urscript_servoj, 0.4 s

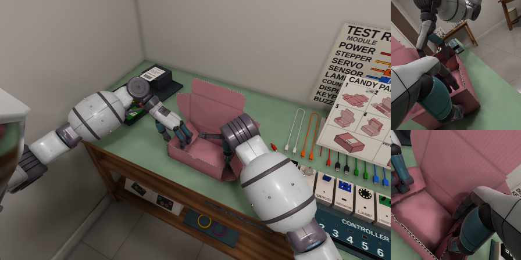R joints 59 29 -49 112 25 -86 42, 681 -31 888, -2 -1 -100, 98 22 -2, 47, tips 21 25 153, 30 94 155, 6 92 153. L joints 49 37 -25 92 92 -81 -66, 655 179 854, -1 -26 -97, 0 97 -26, 40, tips 21 -30 153, 29 -89 154, 5 -90 154. Torso joints 491. Base. Camera 151 -163 1558, 62 31 -72, 46 -89 1
servoj([1.0363, 0.5057, -0.8569, 1.9623, 0.4387, -1.4965, 0.7385]) # right
rq_move(154) # right
set_thumb([0.021, 0.025, 0.153]) # right
set_index([0.030, 0.094, 0.155]) # right
set_middle([0.006, 0.092, 0.153]) # right
servoj([0.8564, 0.6489, -0.4420, 1.6137, 1.6073, -1.4193, -1.1508]) # left
rq_move(170) # left
set_thumb([0.021, -0.030, 0.153]) # left
set_index([0.029, -0.089, 0.154]) # left
set_middle([0.005, -0.090, 0.154]) # left
set_torso([0.491])
set_base([0.000, 0.000, 0.0000])

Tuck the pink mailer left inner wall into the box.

servoj([1.0244, 0.5075, -0.8621, 1.9536, 0.4282, -1.4776, 0.7397]) # right
rq_move(145) # right
set_thumb([0.021, 0.022, 0.153]) # right
set_middle([0.006, 0.094, 0.154]) # right
servoj([0.9113, 0.6566, -0.5322, 1.6415, 1.4641, -1.4456, -1.0694]) # left
rq_move(184) # left
set_thumb([0.022, -0.033, 0.153]) # left
set_index([0.029, -0.085, 0.154]) # left
set_middle([0.005, -0.088, 0.154]) # left
set_base([0.000, 0.000, 0.0001])
